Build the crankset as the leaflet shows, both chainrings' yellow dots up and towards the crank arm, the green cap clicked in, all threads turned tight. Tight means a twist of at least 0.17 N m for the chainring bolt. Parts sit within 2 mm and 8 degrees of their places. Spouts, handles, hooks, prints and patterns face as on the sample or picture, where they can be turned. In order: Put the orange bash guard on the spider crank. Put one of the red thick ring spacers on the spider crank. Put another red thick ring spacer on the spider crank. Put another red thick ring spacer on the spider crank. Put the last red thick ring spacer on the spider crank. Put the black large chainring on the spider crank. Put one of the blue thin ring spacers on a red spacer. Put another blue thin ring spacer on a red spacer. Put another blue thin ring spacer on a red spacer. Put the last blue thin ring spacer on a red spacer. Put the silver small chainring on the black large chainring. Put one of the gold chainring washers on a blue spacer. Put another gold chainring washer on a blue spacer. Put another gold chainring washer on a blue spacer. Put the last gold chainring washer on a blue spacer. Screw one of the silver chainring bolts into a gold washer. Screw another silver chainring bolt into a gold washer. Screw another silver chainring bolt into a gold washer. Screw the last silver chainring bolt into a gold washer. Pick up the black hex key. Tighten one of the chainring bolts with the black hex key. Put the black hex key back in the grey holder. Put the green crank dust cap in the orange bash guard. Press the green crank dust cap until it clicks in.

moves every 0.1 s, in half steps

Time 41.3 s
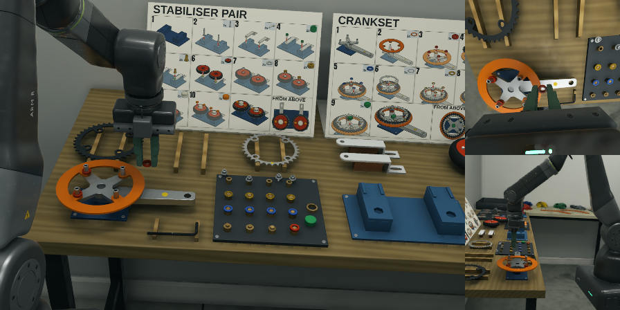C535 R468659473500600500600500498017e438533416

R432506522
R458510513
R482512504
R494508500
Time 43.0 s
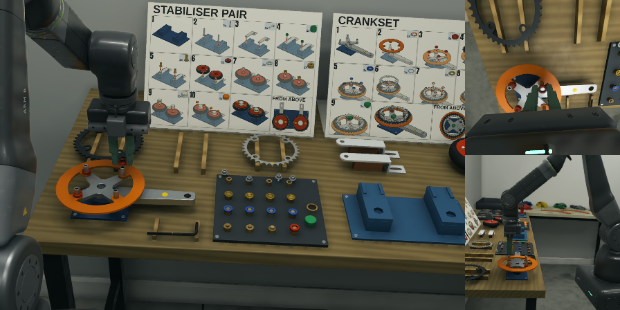C535 R455662478500600500600500498017e434534420

R498510499
R499512497
R501512498
R500514500
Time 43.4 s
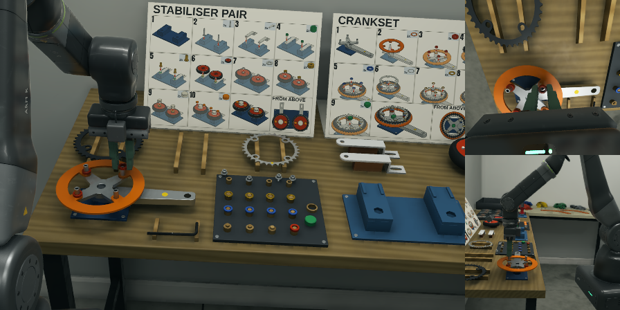C535 R455665478500600500600500498017e434535422

R500516500
R501520498
R501516496
R501508498
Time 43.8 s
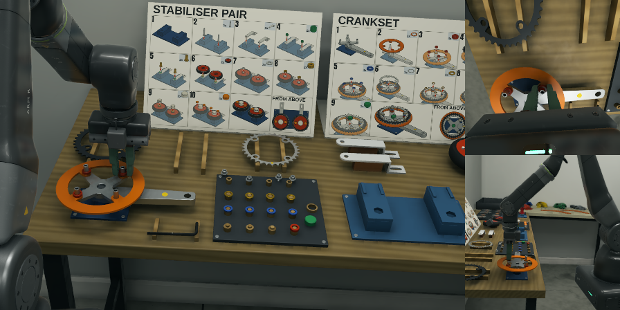C535 R455669478500600500600500498017e434537425

hold
hold
hold
R501500498501500498510
R501500498501500498508
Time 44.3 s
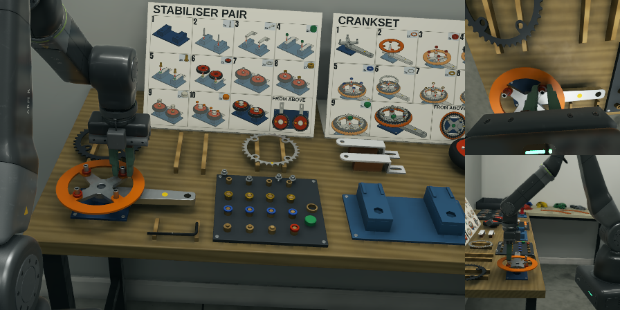C535 R455669478500600500600500498017e434537425

hold
hold
hold
hold
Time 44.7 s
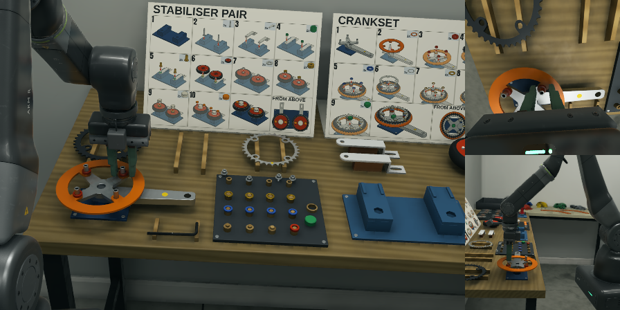C535 R455669478500600500600500498025e434537425

R499490497
R499478497
R508466496
R522458490
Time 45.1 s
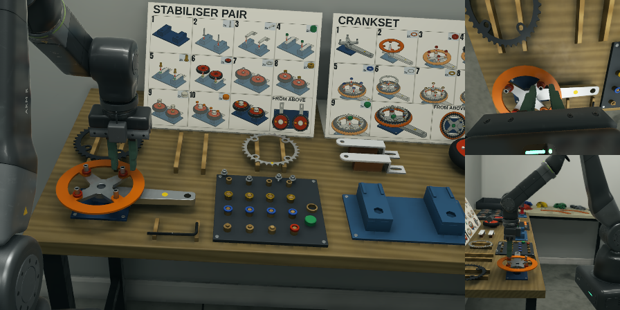C535 R456664477500600500600500498025e434535422

R548460482500500500503
R575472477
R594486470
R600494466
